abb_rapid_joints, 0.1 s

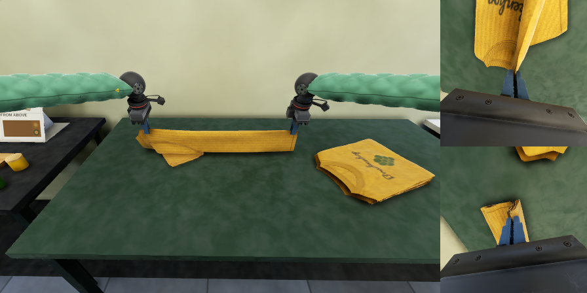R joints 104 48 -110 94 92 -73 -45, 874 -310 118, 14 -1 -99, -99 0 -14, 3. L joints 103 48 -109 94 -88 74 -45, 876 308 121, 15 1 -99, -99 0 -15, 4. Torso joints 589. Base. Head 0 36. Camera 152 0 564, 81 0 -59, 0 -100 0
T_ROB_R: MoveAbsJ [103.8,47.9,-110.4,93.8,92.2,-73.5,-44.8], vmax, fine, tool0;
T_ROB_R: g_MoveTo 3.4;
T_ROB_L: MoveAbsJ [103.2,47.9,-109.2,93.7,-88.4,74.0,-45.0], vmax, fine, tool0;
T_ROB_L: g_MoveTo 4.0;
Set_torso [589.0];
Set_base [0.0,0.0,0.0];
Set_head [-0.1,35.5];

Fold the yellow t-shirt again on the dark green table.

T_ROB_R: MoveAbsJ [103.3,49.6,-110.8,97.1,89.2,-71.4,-42.4], vmax, fine, tool0;
T_ROB_R: g_MoveTo 2.0;
T_ROB_L: MoveAbsJ [102.7,49.6,-109.7,97.2,-91.4,71.9,-42.5], vmax, fine, tool0;
T_ROB_L: g_MoveTo 2.3;
Set_base [0.1,-0.2,0.0];
